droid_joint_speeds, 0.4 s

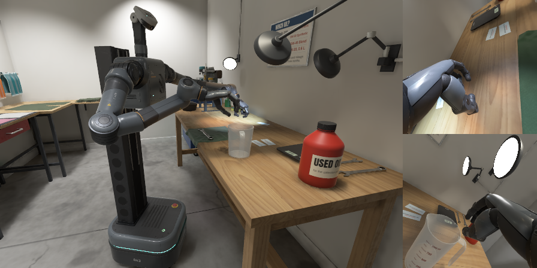R joints 3 55 -25 141 -3 -56 57, 532 -171 222, 56 10 -82, 81 13 57, 20, tips 17 29 124, 25 65 125, 6 65 124, -14 66 121. L joints 22 75 -30 102 75 -47 0, 594 369 75, 0 0 -100, -90 43 0, 19, tips 18 -22 107, 26 -71 109, 6 -44 75, -13 -40 66. Torso joints 637. Base. Camera 542 -1024 389, -16 94 -31, 99 17 0

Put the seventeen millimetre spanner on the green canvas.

[0.00, 0.00, 0.00, 0.00, 0.00, 0.00, 0.00, 0.80, 0.000, 0.000, 0.000, 0.000, 0.000, 0.000, 0.000, 0.000, 0.000, 0.000, 0.000, 0.000, 0.00, 0.00, 0.00, 0.00, 0.00, 0.00, 0.00, 0.80, 0.000, 0.000, 0.000, 0.000, 0.000, 0.000, 0.000, 0.000, 0.000, 0.000, 0.000, 0.000, 0.000, 0.039, -0.005, -0.602]
